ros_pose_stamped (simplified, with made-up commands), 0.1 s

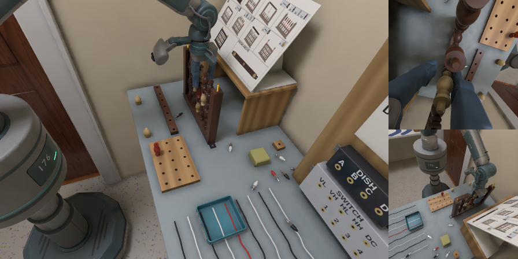R 659 267 187, -1 0 -100, -96 -28 1, 34. Camera 591 -421 690, 6 67 -74, 100 -6 4
pose: {position: {x: 0.6588, y: 0.2674, z: 0.1871}, orientation: {x: 0.800, y: -0.600, z: -0.001, w: 0.004}}
gripper: {position: 0.0344}

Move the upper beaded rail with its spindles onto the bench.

pose: {position: {x: 0.6593, y: 0.2674, z: 0.1868}, orientation: {x: 0.798, y: -0.603, z: -0.001, w: 0.005}}
gripper: {position: 0.0004}
